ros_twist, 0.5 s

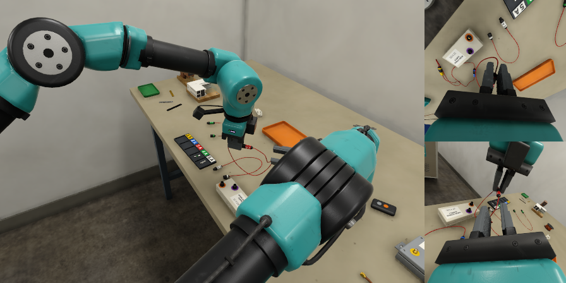R 724 -216 133, -22 98 1, 77 16 62, 22. L 705 -104 150, 14 12 -98, 96 21 16, 11. Camera 165 -393 600, 67 45 -59, 54 -84 -4

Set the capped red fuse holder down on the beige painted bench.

right_twist: {linear: {x: 0.007, y: -0.033, z: -0.001}, angular: {x: 0.00, y: 0.00, z: 0.00}}
right_gripper: {position: 0.022}
left_twist: {linear: {x: 0.084, y: 0.223, z: -0.039}, angular: {x: 0.02, y: 0.21, z: 0.00}}
left_gripper: {position: 0.000}
